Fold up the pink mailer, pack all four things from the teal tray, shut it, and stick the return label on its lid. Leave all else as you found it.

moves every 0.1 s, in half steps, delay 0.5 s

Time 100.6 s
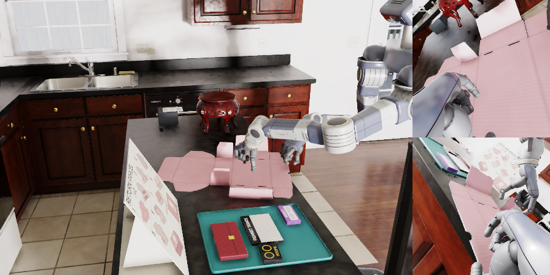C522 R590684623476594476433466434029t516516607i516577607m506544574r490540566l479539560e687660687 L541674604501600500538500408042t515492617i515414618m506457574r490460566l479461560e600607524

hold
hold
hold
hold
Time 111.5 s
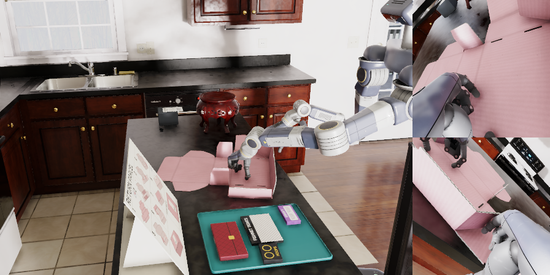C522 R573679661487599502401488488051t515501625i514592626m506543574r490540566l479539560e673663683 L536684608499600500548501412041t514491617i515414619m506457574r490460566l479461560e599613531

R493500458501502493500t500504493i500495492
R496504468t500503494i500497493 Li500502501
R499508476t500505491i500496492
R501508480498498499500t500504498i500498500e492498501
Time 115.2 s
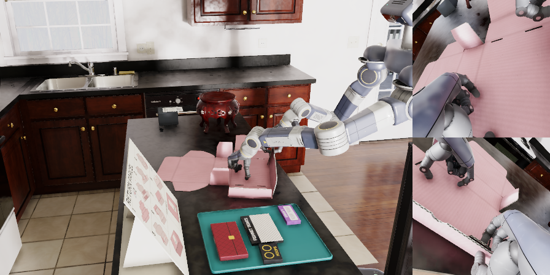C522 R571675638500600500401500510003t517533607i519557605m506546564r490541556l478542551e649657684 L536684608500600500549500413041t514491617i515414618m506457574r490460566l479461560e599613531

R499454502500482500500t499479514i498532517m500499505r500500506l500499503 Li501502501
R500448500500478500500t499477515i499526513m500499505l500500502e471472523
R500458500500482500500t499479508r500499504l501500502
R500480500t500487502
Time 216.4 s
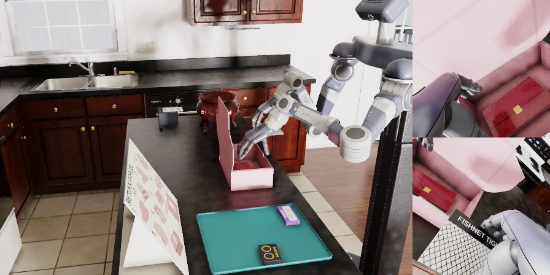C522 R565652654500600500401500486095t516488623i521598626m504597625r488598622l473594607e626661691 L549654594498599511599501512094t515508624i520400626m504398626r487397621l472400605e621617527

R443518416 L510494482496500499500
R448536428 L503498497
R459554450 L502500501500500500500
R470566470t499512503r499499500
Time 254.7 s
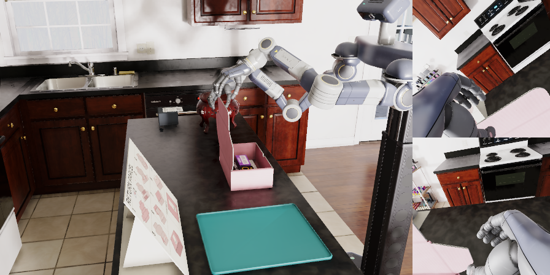C522 R515627668492571430401500512045t515516624i521577625m504576626r487577621l473580609e604643695 L519600614474597496596526514045t515483624i521423625m504423625r487423621l473420609e599583557

hold
Re502498517
Re505496538
R503496500499500502500e507492548
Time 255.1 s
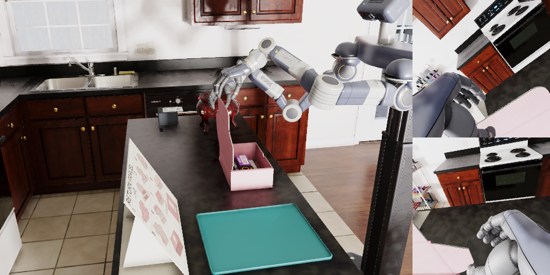C522 R515627668492571430401500512045t515516624i521577625m504576626r487577621l473580609e604643695 L519600614474597496596526514045t515483624i521423625m504423625r487423621l473420609e599583557

Re509490549
Re507486548
Re506482549
Re506480549
Re507478548
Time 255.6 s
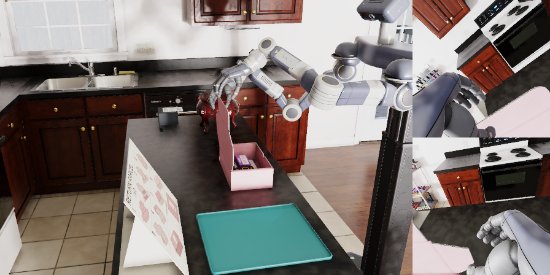C522 R515627668492571430401500512045t515516624i521577625m504576626r487577621l473580609e605643702 L519600613475597496596526514045t515483624i521423625m504423625r487423621l473420609e599583557

Re507474548
R504498498e506470546
Re503478528
hold
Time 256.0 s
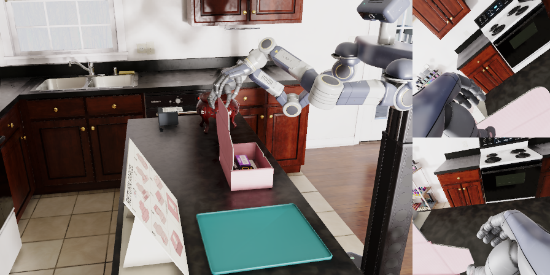C522 R515627668491571430401500512045t515516624i521577625m504576626r487577621l473580609e607639713 L519600614474597496596526514045t515483624i521423625m504423625r487423621l473420609e599583557

hold
hold
hold
L503522500t500493500i500508500m500508500r500507500l500508500
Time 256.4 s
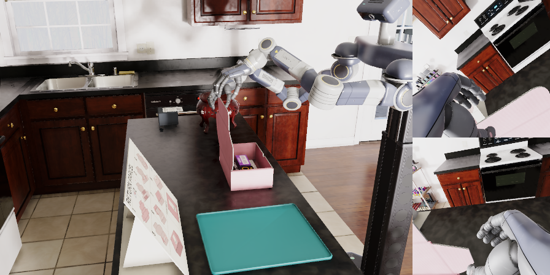C522 R515627668491570430401500512045t515516624i521577625m504576626r487577621l473580609e609634722 L519600614475597496596526514045t515483624i521423625m504423625r487423621l473420609e599583557

L503546500t500488500i500512500m500512500r500512500l500512500
L501550498t500489500i500512500m500512500r500512500l500512500
L503542497t500490500i500505500r500510500e502520491
L503528497t500498500i500505500m500505500r500505500l500505500
L504516498t500497500i500505500m500505500r500505500l500505500
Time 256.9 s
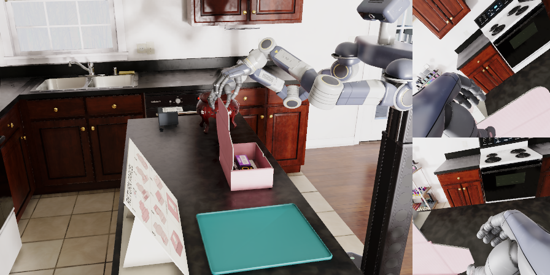C522 R515627668491570429401500512045t515516624i521577625m504576626r487577621l473580609e609634722 L519601614474597496596526514044t515483624i521424625m504423625r487423621l473421609e599584556

L504506501t500497500i500506500m500505500r500505500l500505500
L503502500i500506500m500505500r500505500l500505500
Lt500496500i500506500m500505500r500505500l500505500
Lt500496500i500506500m500505500r500505500l500505500
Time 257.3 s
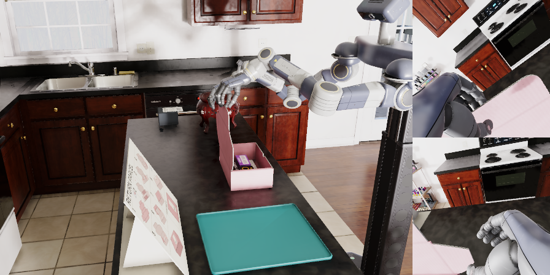C522 R515627668491570429401500512045t515516624i521577625m504576626r487577621l473580609e609634722 L519611614475597496596526514019t515470624i521436625m504436625r487437621l473434609e600589555

Lt500496500i500506500m500506500r500505500l500505500
Lt500496500m500505500r500504500l500505500
Lt500499500m500501500r500504500l500505500
L504498498t501487496i499507497m500502498r500502499l501501500
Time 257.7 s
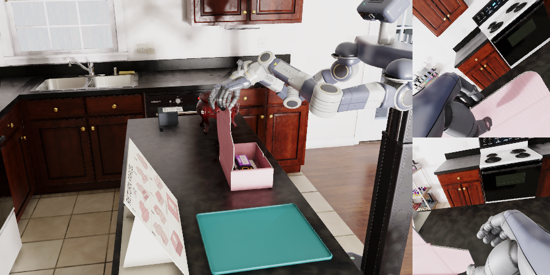C522 R515627668491570429401500512045t515516624i521577625m504576626r487577621l473580609e609634722 L519613614474597496596526514009t515467624i521443626m504442625r487443622l473440609e599590555

Lt503474489i499513494m501505496r501504498l501502499
Lt504466483i498517492m501507496r501505498l501503499
L508498499499500507500t504468484i498516492l501503499
L516498500499500517500t504468484i497517492m500508496
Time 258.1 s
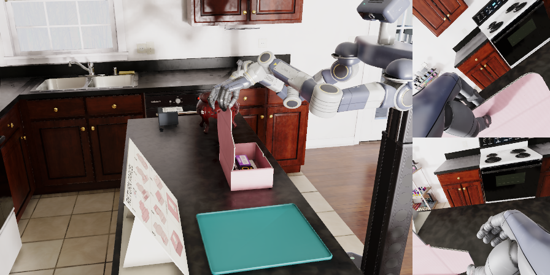C522 R515627668491570429401500512045t515516624i521577625m504576626r487577621l473580609e609634722 L519613614474597496596526514001t515465625i521448626m504448626r487448622l472446610e599590555

L524500499498500524500
L530504502496500530500i498518491r501505498
Re497500497 L534510503496498536500e511518478
L536516504496498539500
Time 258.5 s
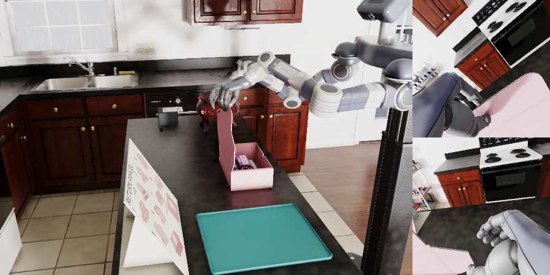C522 R515627668491570429401500512045t515516624i521577625m504576626r487577621l473580609e609634722 L519613614474596496596526513000t515462624i522450625m504449624r487449622l472447610e600590554

L534524503495498540500
L530532502494498542500
L526540501494498542500e505540497
L518548500495500543500e503540505
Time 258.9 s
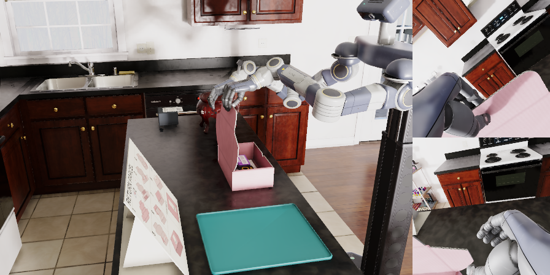C522 R515627668491570429401500512045t515516624i521577625m504576626r487577621l473580609e609634722 L523613614459591493590542512000t515462624i520449625m503449624r487450622l472447609e601593550

L513554497497500541500
L508558496495498540500
R498500499 L503556497495498540500
L503552497495498540500e497540531
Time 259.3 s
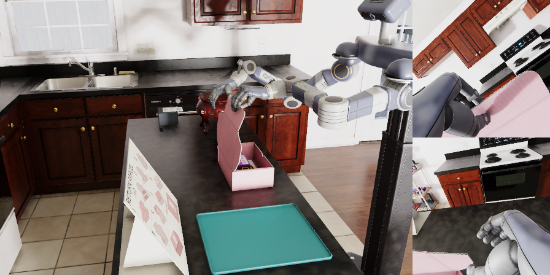C522 R515627668491570429401500512045t515516624i521577625m504576626r487577621l473580609e609634722 L530615615432573490572568510000t515461624i521449625m503449624r487449622l472447609e603598546

L501550496494498539500
L495548496495500535500
L489546494496500530500
L487544494496500523500
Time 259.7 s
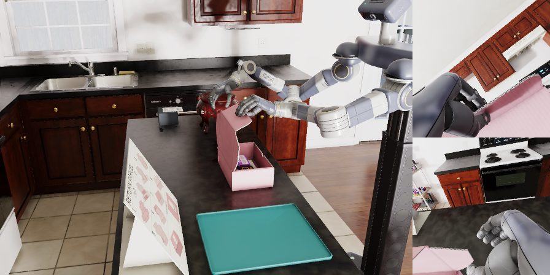C522 R515627668491570429401500512045t515516624i521577625m504576626r487577621l473580609e609634722 L533623616410542487542591506000t515461624i521449626m503449624r487449622l473449609e604610549

L491534495499500510500
hold
hold
hold
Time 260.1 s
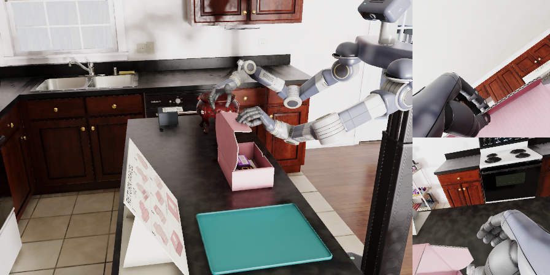C522 R515627668491570429401500512045t515516624i521577625m504576626r487577621l473580609e609634722 L533628616402515486515599502000t515461624i521448626m503447625r487449622l473449609e604615554

hold
L498514496503500487500t502484494i499511496m501506498r501503499
L503508497504500483500t500501500i500501500m500501500r500501500
L504502498504500477500t500501500i500499500m500499500r500499500l500498500
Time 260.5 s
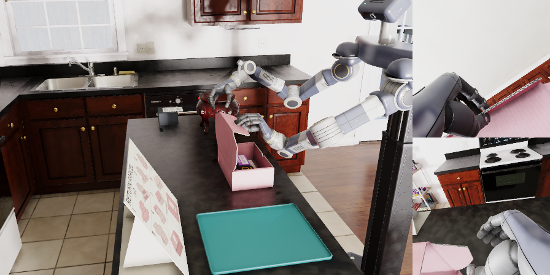C522 R515627668491570429401500512045t515516624i521577625m504576626r487577621l473580609e609634722 L532631616401499486499600500000t515461624i521448626m503446625r487448622l473449609e604619559

L510490498503500474500i500501499m500501499r500501499l500499500
L530472502505498465500t500500499i500500499m500500499r500500499l500498500e500470469
L550460503507498457500t500502499i500499499m500498499r500498499l500497500e502464463
L559454495512500455500t500512500i500487500m500491500r500488500l499486500e508470462
L558458486517500457500t500520501i500479498m501481500r501478499l499478501
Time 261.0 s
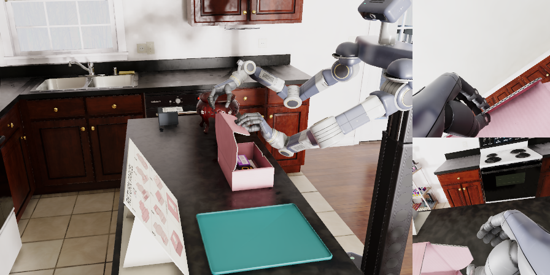C522 R515627668491570429401500512045t515516624i521577625m504576626r487577621l473580609e609634722 L532631616401503486503600500001t515462624i522446627m503445626r487446623l473449609e604619557

L541468469527498465500i499482498m501486500r501484499
L523480451537494471500i499489499m501487499r501491499l500488500
L509490440543494473500i499497500m500494500r500496500l500493500e539516447
L503494434543492476500i500500501m500497500
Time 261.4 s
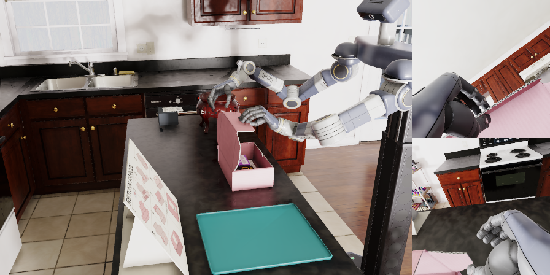C522 R515627668491570429401500512045t515516624i521577625m504576626r487577621l473580609e609634722 L540625616406533487532594505006t515464623i522443626m503443625r487444622l474446609e605612548

L501494430545492477500l500498500
L501494430546492476500e555526450
L502494432545492477500e554522457
L502494432545492477500e555522462
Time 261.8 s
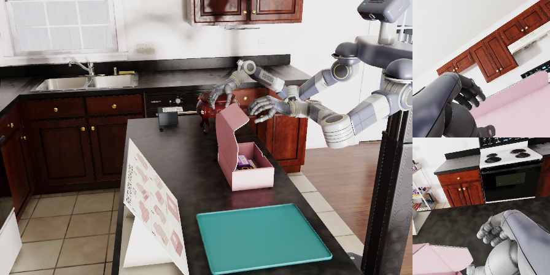C522 R515627668491570429401500512045t515516624i521577625m504576626r487577621l473580609e609634722 L548621609419558496555579527044t515483624i521423625m504424625r488425622l473424609e611614538

L501496430546492476500e554522467
L499498432545492477500e551522473
L495500434542496478500e550520477
L487506434536504478500e548516480
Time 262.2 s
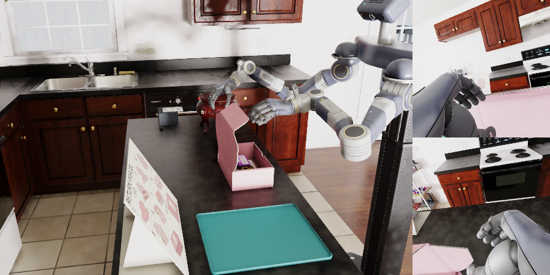C522 R515627668491570429401500512045t515516624i521577625m504576626r487577621l473580609e609634722 L548620594431571514565553554045t515484624i521423625m504423625r488423622l473421610e623619527

R503502497 L468516435524518484500e544512482
R501504496 L450524438513532490500e533504486
R501504493 L436530442507540495500e515496492
R501504496 L434532448503542500500e494490498
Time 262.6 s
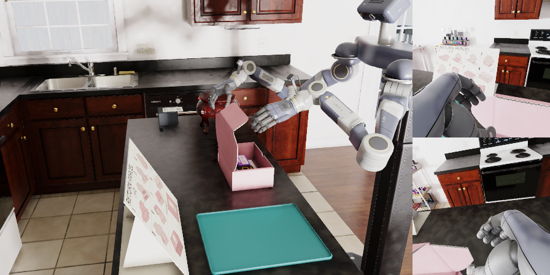C522 R515627668491570429401500512045t515516624i521577625m504576626r487577621l473580609e609634722 L548619580442573536568519570045t515484624i521423625m504423625r488423622l473421610e635624521

R501504496 L448524459500534503500
R503504497 L468514476497522503500
L486506491499512502500
hold
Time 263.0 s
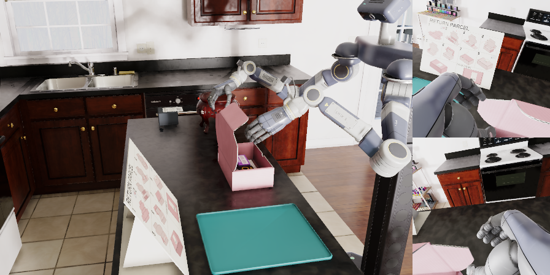C522 R515628667491570430401500512045t515516624i521577625m504576626r487577621l473580609e609635721 L540623567459571557581499559045t515484624i521423625m504423625r488423622l473421610e642625518

L503500503
hold
hold
hold
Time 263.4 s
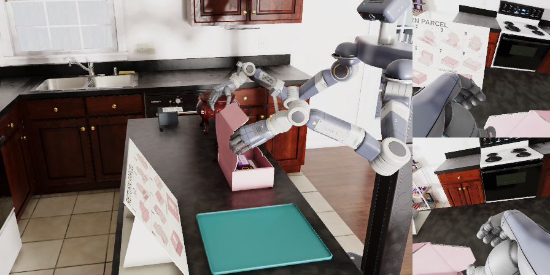C522 R514629666491570430401500512045t515516624i521577625m504576626r487577621l473580609e609635721 L530628559472571565592500540045t515483624i521423625m504423625r488423622l473421610e639623518

L502500501
R502500501 L503502503
L503500503
hold
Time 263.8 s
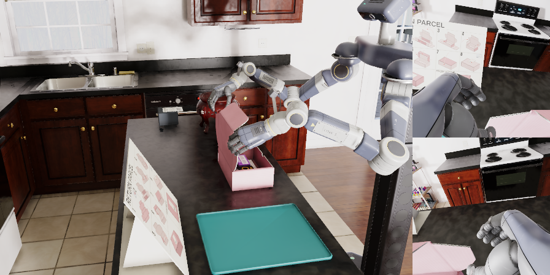C522 R515629666491570430401500512045t515516624i521577625m504576626r487577621l473580609e609635721 L530628559472571565592500539045t515483624i521423625m504423625r488423622l473421610e639623518

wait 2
R494516479500496500500t500505500i500492500m500495500r500495500l500494500 L500520518500496500500t500495500i500505500m500508500r500506500l500507500
R485534459500494500500t500509500i500488500m500490500r500491500l500489500 L498538537500492500500t500491500i500509500m500511500r500510500l500510500
R484542453t500512500i500488500m500488500r500488500l500487500 L495542540500490500500t500488500i500512500m500511500r500513500l500510500
R488536461t500511500i500495500m500492500r500489500l500494500 L493536533500492500500t500489500i500511500r500506500l500509500e491514514
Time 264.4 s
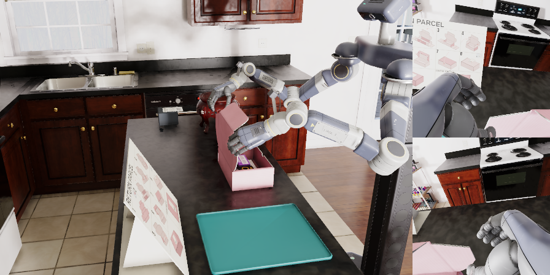C522 R514629666491570430401500512045t515516624i521577625m504576626r487577621l473580609e609635721 L530629560472571565592500539045t515483624i521423625m504423625r488423622l473421610e639624519

R495526472500502500500t500504500i500495500m500494500r500495500l500495500 L495524525500494500500t500495500i500506500m500504500r500506500l500505500
R501516483t500504500r500497500l500497500 L497512516499496502500t500497500i500503500m500504500l500504500
R505506491500502500500t500502499i500498499m500499499 L501506508t500500499i500502499m501500500
Rt501507498i500496499m500497499 L503502503500498500500t500495499i500504499m500501500
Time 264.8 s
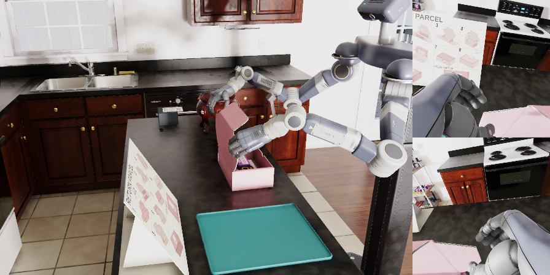C522 R512634660493570429400500509031t515522624i521568625m504569626r487571621l472572609e608636719 L529634564470571564590500543032t515477624i521430626m504431625r488430622l473429610e639626520

Rt500501500i500499500m500499500 Lt500499500i500501500
Rt500504499i500497500m500498500r500494500l500494500 Lt500495499i500503499m500502499r500505500l500505500
Rt499501501i500497500m500496500r500495500l500496500 L502498501t499498501i500503501m500504501r500506500l500506500
Rt500502501i500496500m500495500r500495500l500495500 Lm500504501r500506499l500506500
